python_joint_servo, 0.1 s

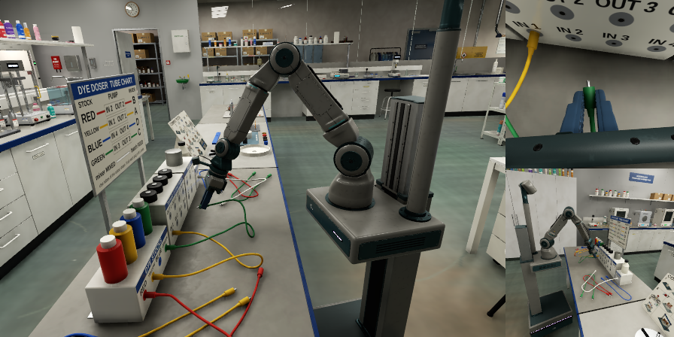R joints 38 33 19 121 31 5 -56, 555 -157 97, 45 3 -89, 2 -100 -3, 14. Torso joints 554. Base. Camera 581 835 599, -20 -91 -35, -97 22 -3
arm.servo_j([0.666, 0.573, 0.326, 2.107, 0.538, 0.083, -0.969])
arm.gripper.move(0.014)
torso.move(0.554)
base.move(0.000, 0.000, 0.000)

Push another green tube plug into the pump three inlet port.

arm.servo_j([0.478, 0.669, 0.143, 2.008, 0.632, 0.004, -0.832])
arm.gripper.move(0.000)
